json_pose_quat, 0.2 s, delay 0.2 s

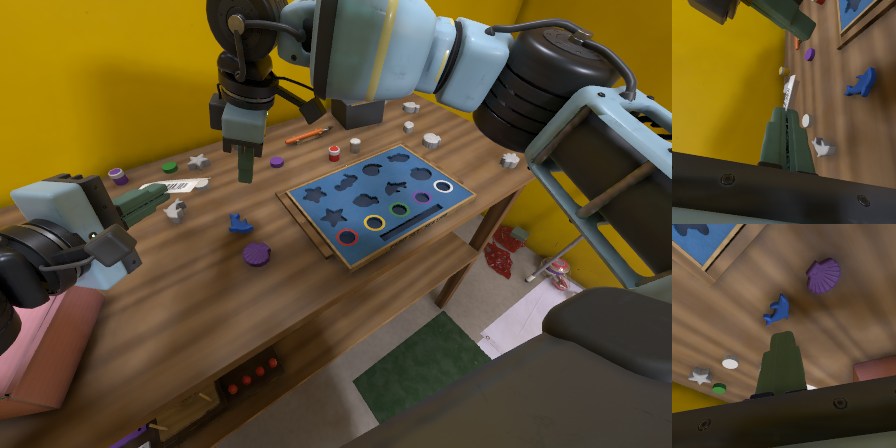R 594 -43 134, 9 25 -97, -95 31 -1, 0. L 564 75 159, 78 -56 -28, -28 10 -96, 0. Base. Head -24 48. Camera 218 -32 403, 61 -27 -74, -41 -91 0
{"right": {"position": [0.594, -0.043, 0.134], "rotation": [0.108, -0.583, 0.802, 0.075], "gripper": 0.000}, "left": {"position": [0.564, 0.075, 0.159], "rotation": [0.249, -0.395, 0.697, -0.545], "gripper": 0.000}, "base": [0.000, 0.000, 0.000], "head": [-0.418, 0.837]}

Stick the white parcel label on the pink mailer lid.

{"left": {"position": [0.563, 0.075, 0.159]}, "base": [-0.022, 0.068, 0.019]}
